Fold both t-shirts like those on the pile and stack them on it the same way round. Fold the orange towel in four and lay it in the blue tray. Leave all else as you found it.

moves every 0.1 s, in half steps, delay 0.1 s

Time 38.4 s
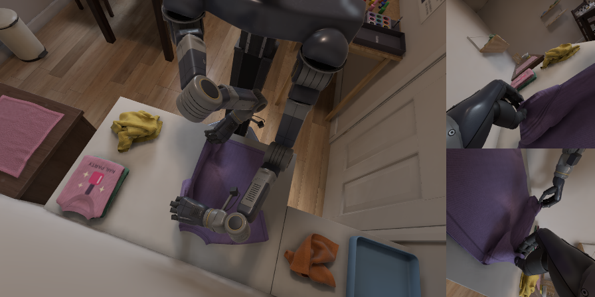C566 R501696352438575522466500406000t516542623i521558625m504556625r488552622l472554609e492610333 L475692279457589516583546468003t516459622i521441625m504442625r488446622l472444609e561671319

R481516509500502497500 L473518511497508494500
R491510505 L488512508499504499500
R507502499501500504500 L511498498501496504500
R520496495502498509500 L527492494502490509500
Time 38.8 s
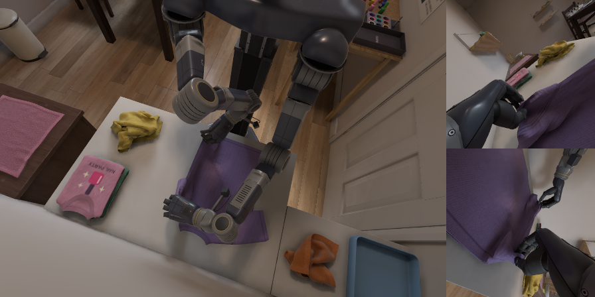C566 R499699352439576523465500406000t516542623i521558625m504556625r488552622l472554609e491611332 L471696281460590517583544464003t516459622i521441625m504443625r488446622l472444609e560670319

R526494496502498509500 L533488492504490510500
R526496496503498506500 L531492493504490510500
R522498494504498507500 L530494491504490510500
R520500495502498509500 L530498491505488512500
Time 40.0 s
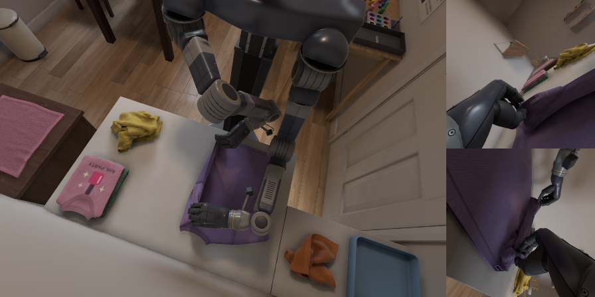C566 R513699348426562526467500406000t516542623i521558625m504556625r488552622l472554609e507617337 L490696274434574510573567488002t516459622i521441625m504442625r488446622l472444609e571682334

R519510497502500509500 L524518494502492509500
R514508498503500506500 L517512495501494507500
hold
hold
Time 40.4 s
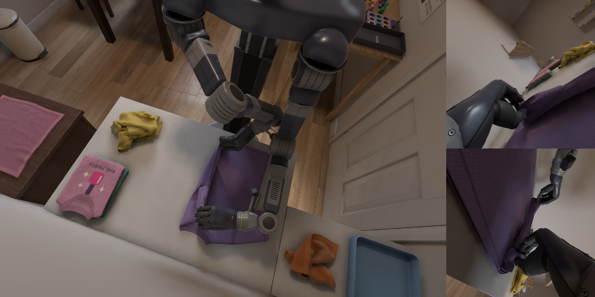C566 R517701347422557527467500406000t516542623i521558625m504557625r488552622l472554609e511620339 L495699273429570508570571493002t516459622i521441625m504442625r488446622l472444609e572683336

L499498501
hold
hold
hold
Le510498493
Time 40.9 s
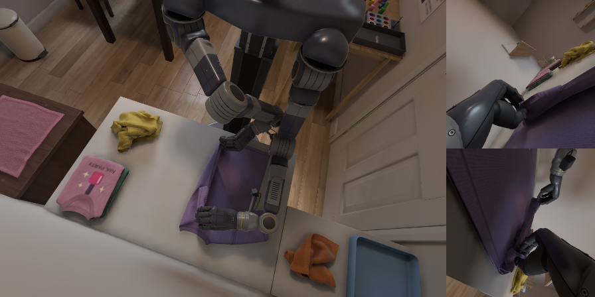C566 R516701347423557527467500406000t516542623i521558625m504557625r488552622l472554609e511620339 L495699273429570508570571493002t516459622i521441625m504442625r488446622l472444609e572683336

hold
Le516496491
L500498503
R504500502t500502499i500496499m500499500r500503500l500503500 L506498500t500499500i500503499m500499500r500498500l500498500
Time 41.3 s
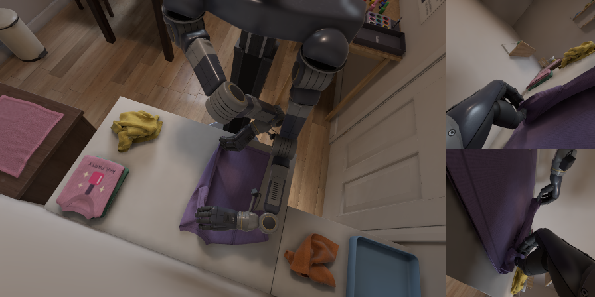C566 R516701347423557527467500406000t516542623i521558625m504557625r488552622l472554609e511620339 L495699273429570508570571493002t516459622i521441625m504442625r488446622l472444609e575682335

R510502499t499493501i500502500m500504501r500508500l499508500 L510496499t499508502i500496500m500494501r500491500l500492500
R513502499t499486502i500508500m500510501r500509500l501509500 L513496496t499513502i500493500m500492500r500489500l501491500
R513502499t499490501i500504500m500506500r500508500l500507500 L514496495l500492500
R514500498t500487500i500510500m500510500r500509500l501510500 L517496495t500512500i500491500m500491500r500490500l500490500e515496489
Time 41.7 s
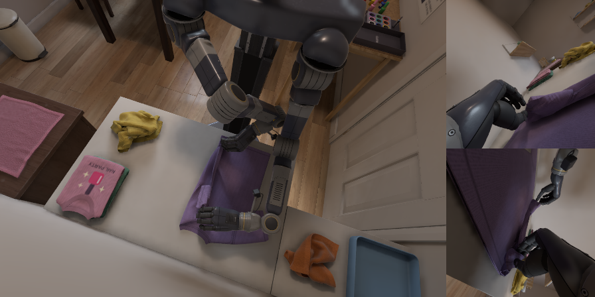C566 R519701347423557527467500406015t515532624i521563626m504563626r488560622l472562609e512621340 L497699272429570508570571493018t515469624i521436625m504436625r488436622l473435609e575682334

R514500498r500510500l501509500 L517496495l500492500e520496490
R508500500r500508500l500508500 L510496499t500505500e516496491
Lm500499500e515494492
Rt500500501r500501500l500501500 Li500499500m500499500r500499500l500498500
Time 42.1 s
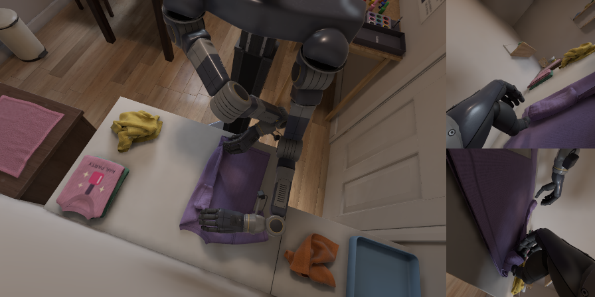C566 R521701346423557527467500406033t515523624i521571626m504571626r488571622l472573610e514621340 L500698271429570508570571493034t515478624i521429625m504428625r488428622l473427609e579681333

R509496498499500496500t500496500i500504500m500504500r500503500l500504500 L511496498500500497500t500502500i500497500m500498500r500498500l500497500e520494490
R527490491496500490500t501500500i500501500m500501500r499500500l500501500 L532492490500500494500t500501500i500498500m500499500r500499500l500498500e532490484
R535484487495500486500t500495500i500505500m500505500r500505500l500505500 L545486484498500491500t500505500i500496500m500496500r500496500l500496500e531488483
R529480490492500483500t500499500i500501500m500501500r500501500l500501500 L545482484498502489500t500502500i500499500m500499500r500499500l500499500e526486481
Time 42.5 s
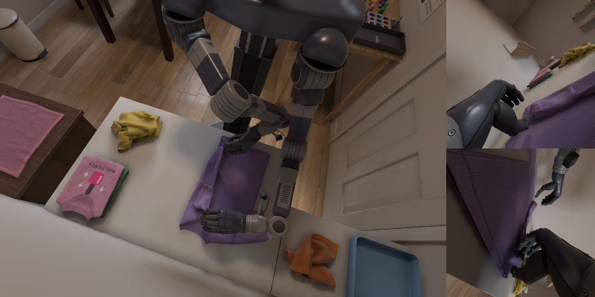C566 R525700345425561526467500406037t515521624i521573626m504573626r487573622l472575610e514619340 L505697269431572508572569493037t515479624i521426625m504427625r488426622l472424609e585680331

R522478494491500478500t500495500i500505500m500505500r500505500l500505500 L540480488497504481500t500505500i500496500m500495500r500495500l500495500e528482477
R514476495490500474500t500499500i500499500m500500499r500500499l500500499 L536476489496504474500t500501500i500499500m500499500r500499500l500499500
R510474496491500473500t500495500i500504500m500504500r500504500l500504500e469462487 L530470491494504470500t500505500i500495500m500495500r500495500l500495500
R510472499491500473500t500499500i500500499m499500500r500501500l500501500e471460489 L527468494496506469500t500501500i500499500m500499500r500499500l500499500
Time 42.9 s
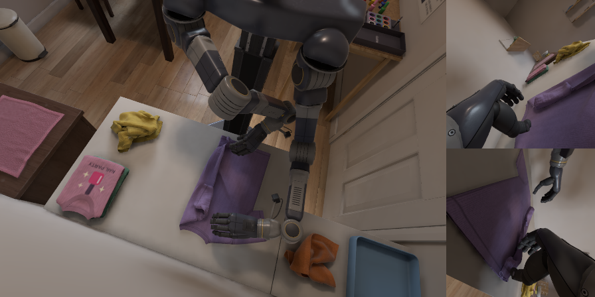C566 R530696343437575522467500406044t515517624i521576626m504576625r487576621l472578609e510612338 L514693266444582507582557489045t515483624i521423625m504423625r488423622l472420609e590676326

R510468499489500473500t500496500i500505500m500504500r500505500l500504500 L526466496496506469500t500505500i500495500m500495500r500495500l500496500
R507466499489500473500t500499500i500501500m500501500r500501500l501500500 L520462498496506469500l500497500
R503464500490500474500t500496500i500504500m500504500r500504500l500504500 L511472501495504477500
R500464503491500473500l500503500
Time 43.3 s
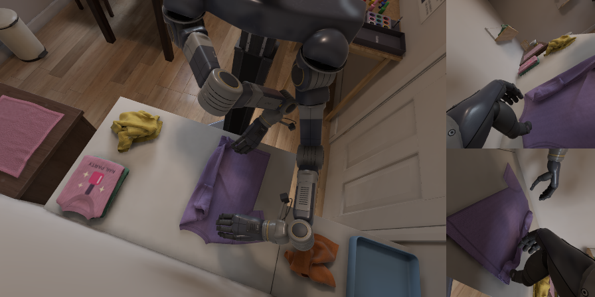C566 R533690342454588516467500405050t515514624i521580625m504579625r487580621l473582609e502604336 L520686264464593506592536484055t515488624i521418625m504418625r488418622l472416609e593670319

R499472501494500481500 L500496503
R499486501498500491500
L500498503500500500500
R500500503
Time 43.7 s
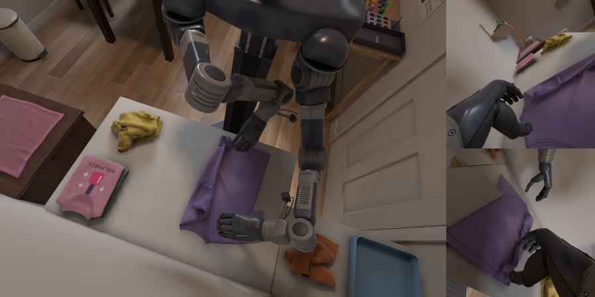C566 R533685341465593512467500405055t515512624i521582625m504582625r487583621l472585609e497601335 L520685264466594506592534484056t515489624i521418625m504418625r488417622l472415609e593669319

hold
hold
L497498503
R496500504e501494501 L496498504
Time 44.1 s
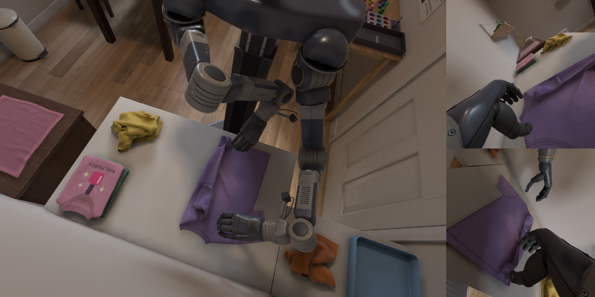C566 R533685341465593512467500405055t515512624i521582625m504582625r487583621l472585609e497601335 L520685265466594506592534484056t515489624i521418625m504418625r488417622l472415609e593669319

L496498504
hold
hold
R496500504499500499500t500501500i500499500m500499500r500499500l500499500
R476500509494502487500 L506498500500500497500
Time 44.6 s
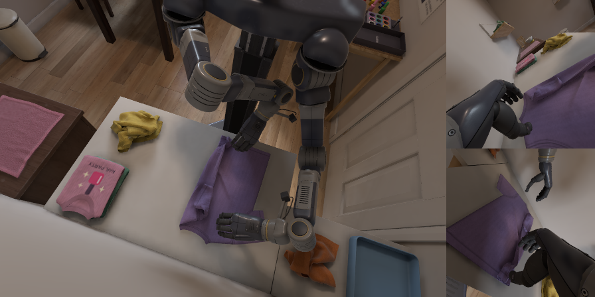C566 R533685342465593512467500405055t515512624i521582625m504582625r487583621l472585609e497600335 L520685265466594506592534484056t515489624i521418625m504418625r488417622l472415609e593669319

R455502516488502475500r500498500l500499500 L511498498500498494500
R441506521486500470500t500506500i500497500m500499500l500499500 L513500496500498494500
R437512525487500468500t500502500i500498500m500498500r500498500l500498500e427488494 L513500496499498496500
R435516527487502468500t500504500i500498500e434494498 L514500495499498496500
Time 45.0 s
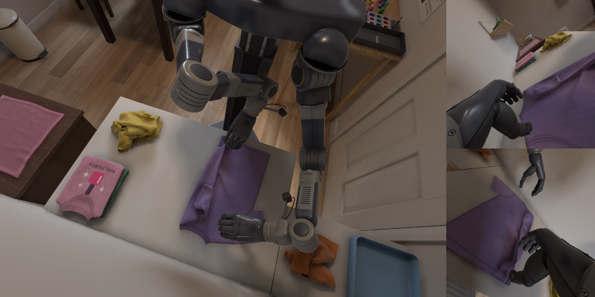C566 R523687345482598505467499406050t515515625i521580625m504581625r487581621l472583609e483598333 L522686264469595506594531485056t515489624i521418625m504418625r488417622l472415609e594669318

R436520528487502471500t500499500i500500501e438510497 L516498496499498496500
R438530530492500483500i500500501e439538493 L516498496497498494500
R444540527i499500500e442566493 L513500496499498493500
R465556515i500500499e453592496 L513500496500498494500
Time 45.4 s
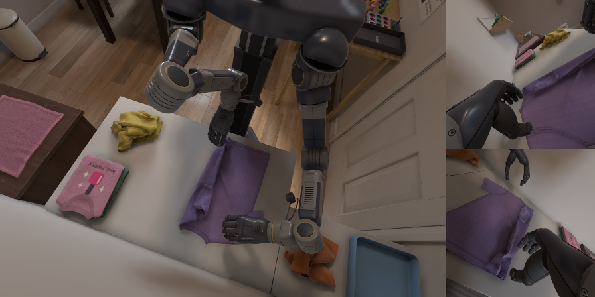C566 R511693350500600498466498406049t515515625i521579626m504579625r487580621l472582609e471606332 L526686262473596504595528486056t515489624i521418625m504418625r488417622l472415609e595668318

R490564507e470594500 L513500496499498496500
R510544499e493560501 L516500496499498496500
R523518493 L516500496500498494500
R526504490 L514498495500498494500
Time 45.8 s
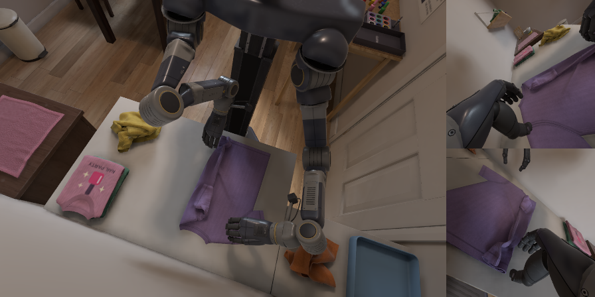C566 R509703350499600498466498406050t515515625i521579625m504579625r487580621l472581609e469620332 L529686261476597504596524487056t515489624i521418625m504418625r488417622l472415609e597667318

R526502490 L513500496499498496500
R526502490 L513500496499498496500
R524502491 L513500496499498493500
R526502493e517500498 L513498496499498493500
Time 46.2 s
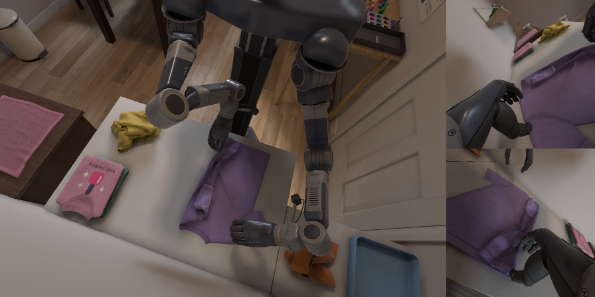C566 R515704348499600498466498406050t515515625i521579625m504579625r487580621l472581609e472621332 L532687260480598503597520489056t515489624i521418625m504418625r488417622l472415609e598666317

R526502493e516496496 L514498498499498496500
R526500490e514496498 L514500498499498496500
R527500491 L513500496499498496500
R526502493 L513500496500498494500
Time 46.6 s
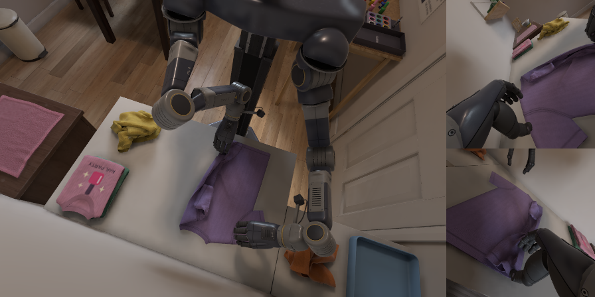C566 R521704345499600498466498406050t515515625i521580625m504579625r487580621l472581609e476621331 L536687258484599502598516490056t515489624i521418625m504418625r488417622l472415609e599665317

R524502491 L514500495500498494500
R524500491 L513500496497498494500
R527500491 L513500496497498494500
R527502491e518498499 L514498498500498494500
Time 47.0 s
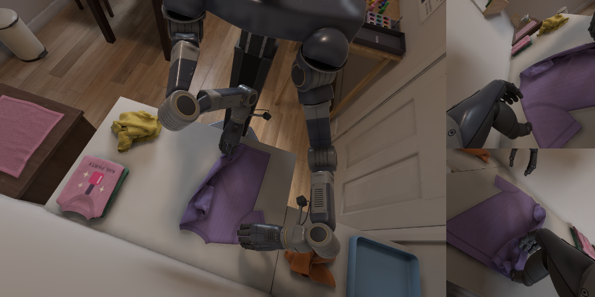C566 R527705343499600498466498406050t515515625i521580625m504579625r487580621l472581609e479622332 L539687257488599501599512492056t515489624i521418625m504418625r488417622l472415609e600664316

R524502491e516498499 L514498498500498494500
R526500490e516496499 L513500496499498496500
R527496489 L514500495499498496500
R536480486 L514500495499498496500
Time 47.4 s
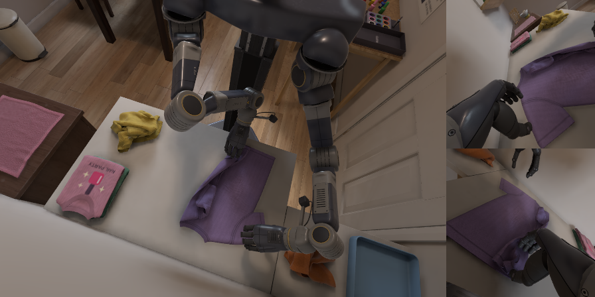C566 R533705341499600498466498406050t515515625i521580625m504579625r487580621l472581609e484622332 L542687256491600501599509493056t515489624i521418625m504418625r488417622l472415609e601663316

R546464482e521482500 L513500496499498493500
R548452481e527462500 L513498496499498493500
R546446482e528456501 L514498498499498496500
R542442483e518464502 L514500498499498496500e503498500
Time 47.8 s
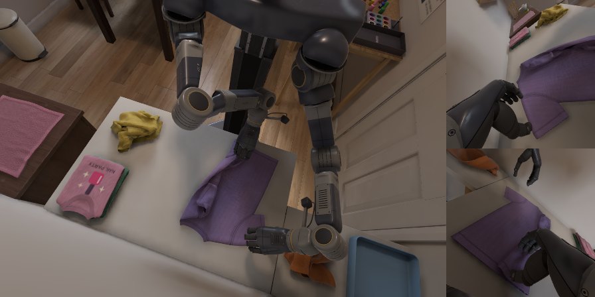C566 R543697336499600498466498406050t515515625i521580625m504579625r487580621l472581609e490615332 L546688254496600501600504495056t515489624i521418625m504418625r488417622l472415609e602662315

R533446486e510472502 L511500498499498496500e510492496
R519466491 L506498497e509492495
hold
R500498503
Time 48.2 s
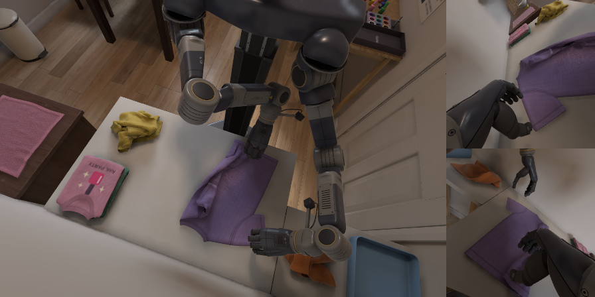C566 R549688334499600498466498406050t515515625i521580625m504579625r487580621l472581609e492612332 L548688253498600500600502496056t515489624i521418625m504418625r488417622l472415609e603662315

hold
R497498503500502500500t500496500i500503500m500504500r500503500l500504500 L501498510t500499500i500501500m500501500r500501500
R492500500503504503500 L512498537
R486500497504504507500t500496500i500503500r500504500l500503500 L521500567t501498500m501500500l500501500
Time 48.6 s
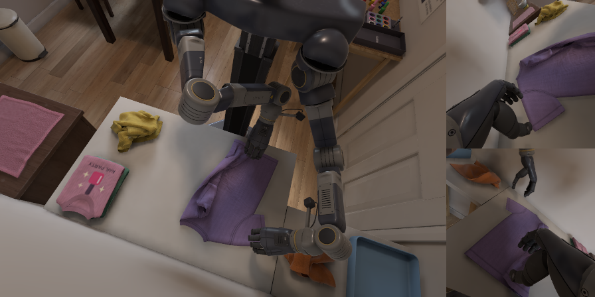C566 R548688333498600499464498407055t515512625i521582625m504582625r487582621l472585609e491612332 L549688256498600500600502496055t515488624i521418625m504418625r488418622l472415609e604663318

R482502498507504510500t500495500i500504500m500504500r500505500l501502500 L525502583t500499500m500501500
R477502499505504512500l500503500 L522502586t500499500m500501500r500501500l500502500
R473504500504506510500t500494500i500506500m500506500r500505500l500505499 L517504587501500499500t500495500i500503500
R472506502504506510500t500497500i500504500m500504500l500502499 L513508588t500498500m500502500r500502500l500502500e503536568
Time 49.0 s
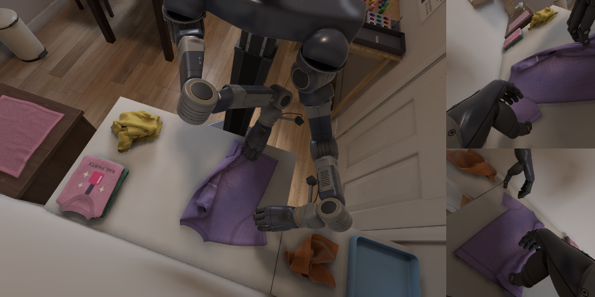C566 R543689333490599503461499408065t515507625i521586625m504587625r487587621l472589609e490612332 L554689275498600500600502496052t515486624i521419625m504419625r488419622l472418609e607673332

R469508501507506510500t500494500i500507500m500506500r500506500l500505498 L509510587t500496500l500501500
R467510503507504510500t501496500i500504500r500504500 L507510585t500500501m500502500r500502500l500501500
R466512504505504512500t501493500i500506500m500507500r500507500l500505498e490500498 L502514585t500497500i500502500m500501500l500501500e494530573
R463516504504504510500t500496500m500504500r500504500e490500498 L495518586t500501500i500500501r500502500l500502500e502520577
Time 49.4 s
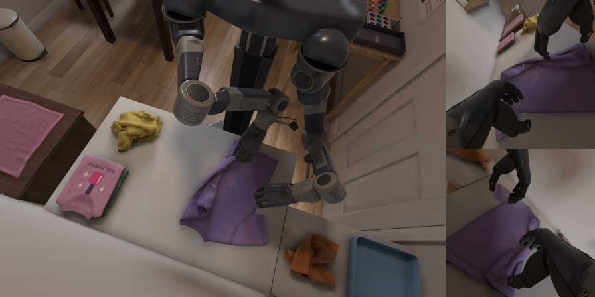C566 R536691333482598508458500409078t515500625i521593625m504594625r487594622l472594607e488612332 L555692293498600500600502496047t515483625i521422625m504421625r488421622l472419609e605681349

R463524504504504507500t500495500i500505500m500505500r500505500l500505498 L491526585t500495499i500502500m500501500e475526582
R462534505503504506500 L487534577t500501500m500502500r500502500l500502500
R470540506l500502499 L489540553t500496500i500502500m500501500
R483542505 L494542529t500502500m500501500
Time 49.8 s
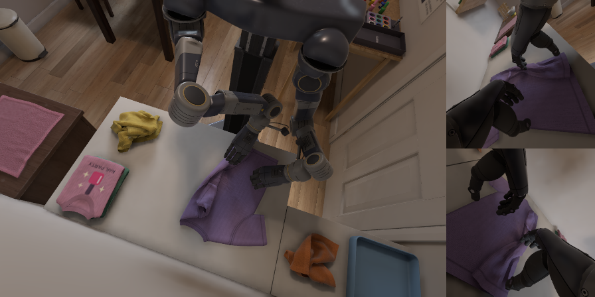C566 R528698334479597511456500410088t515495625i521598625m504598625r487599622l472599605e485616331 L553699308498600500600502496043t515481624i521424625m504423625r488423622l472421609e592688367

R491544502500500500500 L499546520m500501500
R494536503e506518503 L499536514t500502500
R496524504e504508502 L497524508e429498511
R493512507 L498514507e484500506
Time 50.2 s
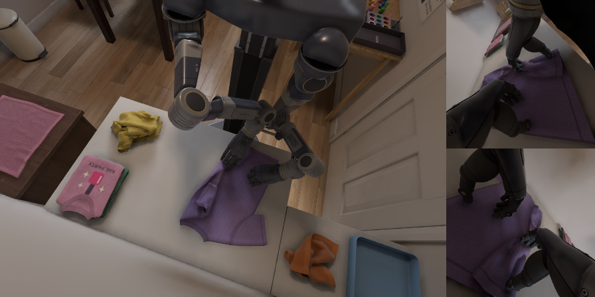C566 R527706334478597511456500410088t515495625i521598625m504598625r487599622l472599605e485620332 L553707311498600500600502496044t515483624i521424626m504424625r488423622l472421609e570689372

R488504508
R484500509
R483500511
R481500512
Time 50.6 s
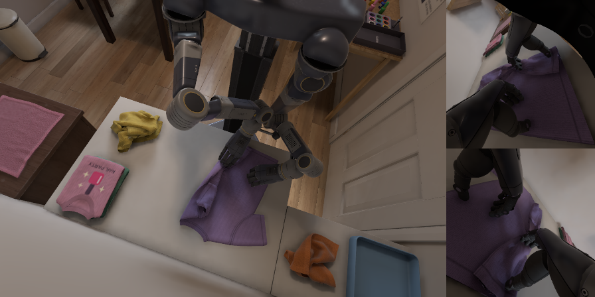C566 R524706335479597510456500410088t515495625i521599625m504599625r487599622l472599605e483620332 L553707311498600500600502496044t514482624i521424626m504424625r488423622l472421609e570689373

R483500511
R483500511i499499501
R483500511
R484500512 Lt502501500
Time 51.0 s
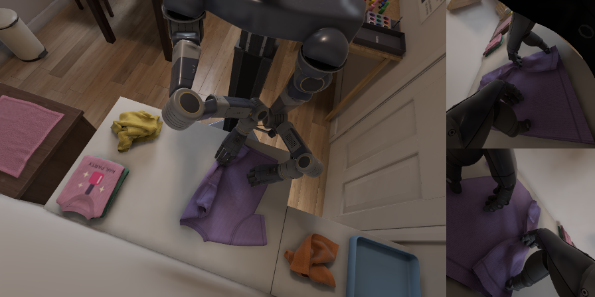C566 R520706337479597510456500410088t515495625i521599626m504599625r487599622l472599605e480620331 L553707311498600500600502496044t514482624i521424626m504424625r488423622l472421609e570689373

R484502512
R487502509 Li500500499
Ri499498500e497496500
Lt501500501
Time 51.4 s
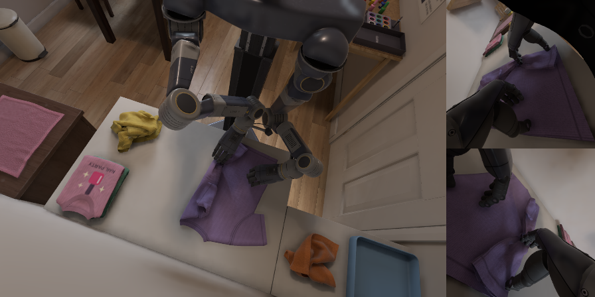C566 R518706339479597510456500410088t515495625i521599626m504599625r487599622l472599605e479620331 L553707311498600500600502495044t515483624i521424625m504423625r488423622l472421609e570689373

Li500500501
Rt500501500i500498500m500498500r500498500l500503499
R500486503t500502500i500499500m500499500r500495500l500497502 Lt501501500
R501464504t500507501i500496501m500498500r500495500l500495503
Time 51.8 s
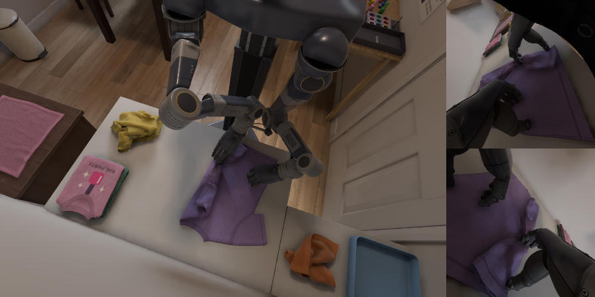C566 R518705339478597511456500410086t515496625i521598625m504597625r487596622l472600605e479619331 L553707311498600500600502496044t515482625i521424626m504424625r488423622l472421609e570689373

R504462502t500511501i500494501m500497500r500496500l500494503
R507476502t500510501
R511488503t500496499i500503499m500499500e510490499
R514494503t500499499i500498499m500493500r500495500l500496501
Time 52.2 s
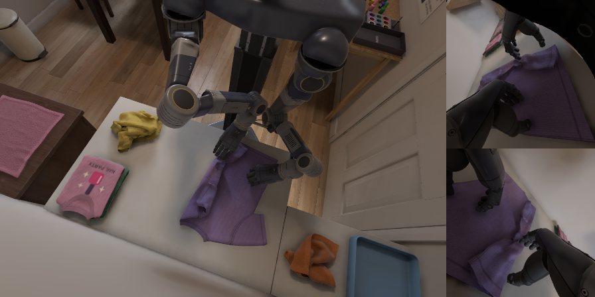C566 R520700339479597511456500410074t515505626i521594626m504595625r487593622l472594608e479616331 L553707311498600500600502496044t515483624i521424626m504424625r488423622l472421609e570689373

R515496502t500504499i500491499m500495500 Li500500499
R517496501t500503500i500489500m500494500r500495500l500495501
R518498499t500503500i500495500m500495500r500495500l500494501
R520500501t500505500i500495500m500494500r500495500l500494500 Lt500501500
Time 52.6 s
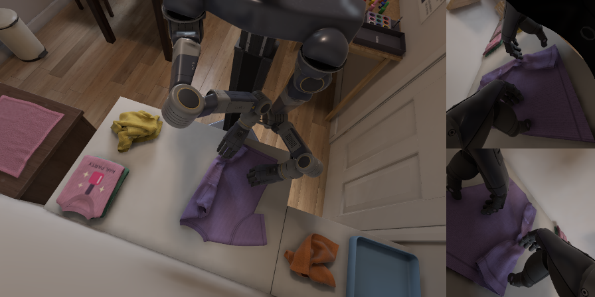C566 R523699339478597511456500410064t515506625i521584626m504587625r487586622l472587609e482617331 L553707311498600500600502496043t515482624i521424625m504424625r488423622l472421609e570689373

R520500501t500509500i500495500m500495500r500495500l500495500
R520502501t500509500i500495500m500495500r500495500l500496500 Li500500501
R520516501t500503500i500495500m500495500r500495500l500495500
R517534501t500503500i500495500m500495500r500495500e525518504
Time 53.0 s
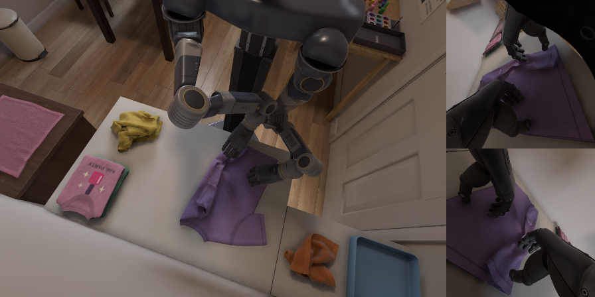C566 R528700339478597511456500410049t515515625i521578625m504581625r487580622l472580609e486619332 L553707311498600500600502496043t515482624i521424626m504424625r488423622l472421609e570689373

R511534501t500503500i500497500m500495500r500496500 Lt500502500
R504524502t500504499m500499500
R494512505t500500499m500499500r500498500
R487504512t500502500i500498500m500499500r500494500l500494500
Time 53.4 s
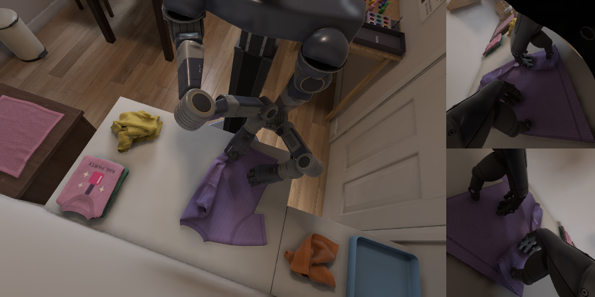C566 R529706339478597511456500410043t515518624i521576625m504577625r487576622l472578609e488622332 L553707311498600500600502496044t515483624i521424626m504424625r488423622l472421609e570689373

R484500515t500506499i500495499m500497499
R482500516t500508499 Li500499499
R482500516t500505500m500498500r500498500l500498500
R482500516t500501500i500499500r500498500l500498500
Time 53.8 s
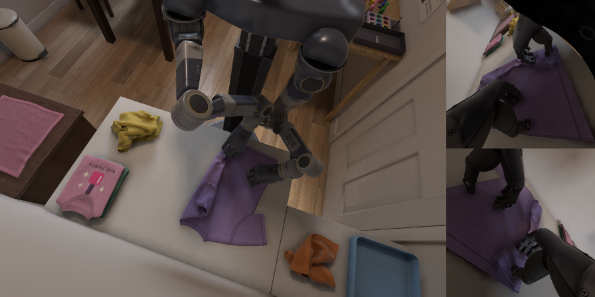C566 R525706342479597511456500410033t516525624i521571625m504574625r487570622l472572609e486622332 L553707311498600500600502496044t515483624i521424625m504424625r488423622l472421609e570689373

R482500516t500499500m500498500r500497500
R484498515m500498500l501498500e497494500 Lt500502501i500500501
R487486512t499498500m500499500
R493468507l500499500 Lm499500500
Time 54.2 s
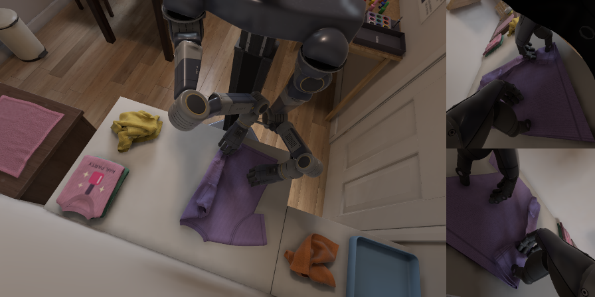C566 R522705345479597510456500410033t516524624i521571625m504572625r487567622l473569609e485621332 L553707311498600500600502496044t515483625i521423625m504424625r488423622l472421609e570689373

R496458504499494496500t500498501i500501501r500501500l500501500
R496456501498486491500t500498501i500502501m500501501r500504500l500504500 Lm500500501
R497456500496480490500t500494500i500506500m500505500r500510500l500510500 Lm501500500
R500458497495478488500t500498500i500502500m500501500r500505500l500505500e470458500
